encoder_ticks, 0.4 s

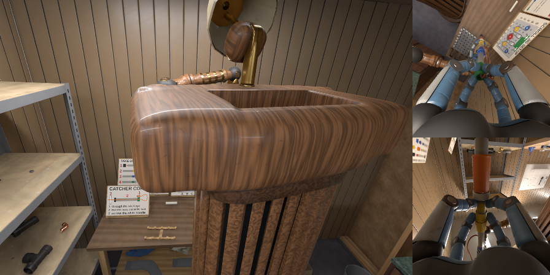R joints 67 29 -64 64 114 -103 -146, 591 -260 375, -3 100 0, -71 -2 71, 35, tips 0 -25 178, 24 1 178, 1 29 178, -29 -1 178. L joints -6 102 -83 78 100 -100 -29, 592 -250 757, -1 0 -100, 41 91 0, 22, tips 0 17 178, 19 3 178, -2 -24 179, -21 -2 177. Torso joints 744. Base. Camera -453 298 1127, 86 -33 -39, -33 -94 5
2810,2383,1317,2781,3348,877,384,35,0,-25,178,24,1,178,1,29,178,-29,-1,178,1980,3204,1108,2930,3188,915,1714,22,0,17,178,19,3,178,-2,-24,179,-21,-2,177,744,0,0,2048

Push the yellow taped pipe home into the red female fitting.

2810,2383,1316,2781,3348,877,384,20,1,-18,175,14,-5,173,-4,20,174,-21,4,175,1980,3205,1108,2931,3187,915,1715,7,0,-2,166,-8,0,160,0,6,161,5,0,161,744,0,0,2048
